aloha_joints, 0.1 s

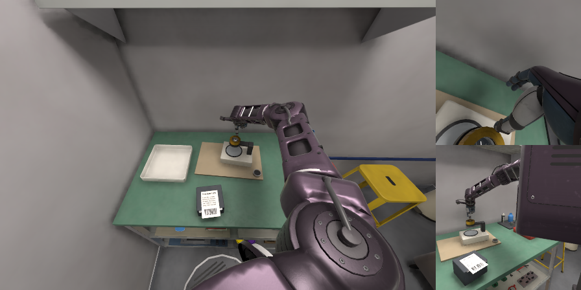R joints 84 51 -119 56 -117 46 -98, 582 -479 164, 0 0 -100, 60 -80 0, 63, tips 6 7 105, 20 82 106, 5 82 106, -8 33 56, -18 33 50. Torso joints 813. Base. Head -33 47. Camera 117 -48 714, 57 -37 -73, -54 -84 0
[1.458, 0.883, -2.073, 0.972, -2.036, 0.799, -1.709, 0.78, 0.006, 0.007, 0.105, 0.020, 0.082, 0.106, 0.005, 0.082, 0.106, -0.008, 0.033, 0.056, -0.018, 0.033, 0.050, 0.813, 0.000, 0.000, 0.000, -0.570, 0.821]

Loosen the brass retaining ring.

[1.468, 0.859, -2.078, 1.027, -2.077, 0.868, -1.593, 0.86, 0.017, 0.000, 0.105, 0.020, 0.082, 0.106, 0.005, 0.082, 0.106, -0.008, 0.033, 0.056, -0.018, 0.033, 0.050, 0.813, 0.000, 0.000, 0.000, -0.570, 0.821]
